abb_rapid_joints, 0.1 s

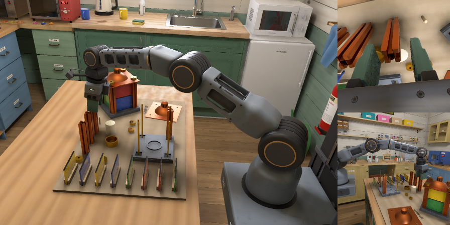R joints 26 59 42 4 72 -27, 643 -277 134, 14 1 -99, -1 -100 -1, 45. Torso joints 512. Base. Camera 363 598 649, 1 -86 -52, -100 -4 5
MoveAbsJ [26.4,58.6,42.3,4.0,72.2,-26.6], vmax, fine, tool0;
g_MoveTo 44.7;
Set_torso [511.8];
Set_base [0.0,0.0,0.0];

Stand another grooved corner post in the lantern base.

MoveAbsJ [26.5,59.0,44.0,4.1,70.0,-26.9], vmax, fine, tool0;
Set_base [-0.1,0.0,0.0];
